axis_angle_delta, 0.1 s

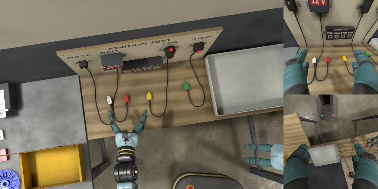R 406 64 442, 0 0 -100, 0 100 0, 112, tips 19 -66 131, 19 66 131, -19 66 131, -19 -66 131. L 505 490 140, 91 6 -41, 8 -100 3, 112, tips 19 66 131, 19 -66 131, -19 -66 131, -19 66 131. Base. Camera 433 425 1317, 13 2 -99, 7 -100 -1

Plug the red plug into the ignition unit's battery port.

right position: 0.0 0.0 0.0; rotation: -0.74 0.67 -0.11 0.1
left position: -0.9 0.8 -1.2; rotation: 0.62 0.06 0.78 2.4; ring: 0.0 0.0 0.0
base: 0.0 0.0 0.0
